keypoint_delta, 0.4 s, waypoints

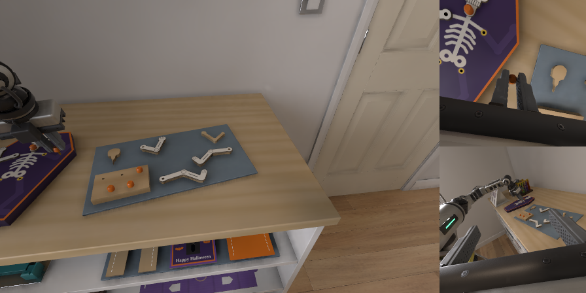R 301 88 201, -97 7 24, 25 11 96, 110. L -392 315 395, -10 94 32, 95 -1 32, 13. Camera 401, 0 63 78, 100 0 0

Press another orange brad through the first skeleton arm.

R500500500500500500500500500 L390501529469500494497499494
